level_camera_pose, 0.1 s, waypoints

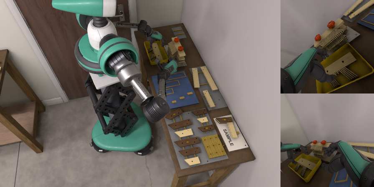R 135 1054 1019, -20 54 82, 92 -19 35, 32, tips 15 23 124, 24 70 126, 6 70 125, -10 41 66, -21 39 59. L 77 1105 1236, -2 100 7, -97 0 -22, 68, tips 15 -6 124, 24 -88 125, 6 -88 125, -10 -40 65, -21 -39 59. Base. Camera 2033, -3 81 59, 100 4 0
R534763505480554582592481535032t500500500i500500500m500500500r500500500l500500500 L519776559498600507403500478068t500500500i500500500m500500500r500500500l500500500 B500500500

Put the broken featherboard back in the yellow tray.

R534764505481554582592481534031 L519761565498600507402500479069t500501500i500499500m500499500r500500501l501500499
